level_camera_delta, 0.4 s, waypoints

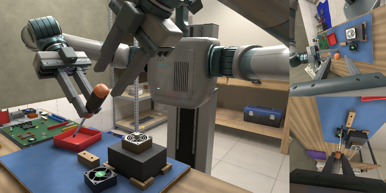R -130 141 474, 54 71 -46, 64 0 77, 27. L -72 60 424, -51 75 43, 57 66 -48, 56. Base. Camera 340, 0 23 97, 100 0 0

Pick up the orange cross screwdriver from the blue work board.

R500500500500500500473 L458561534 B500500500
